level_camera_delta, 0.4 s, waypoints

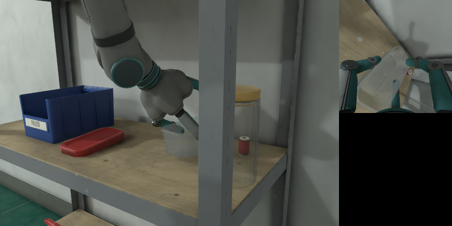R 64 193 695, 57 67 48, 81 -37 -45, 80, tips 0 -54 179, 36 21 177, -45 27 179. Camera 265, 0 23 97, 100 2 0

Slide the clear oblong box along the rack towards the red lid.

R433501451499492500481t500512497i495497498m512487496
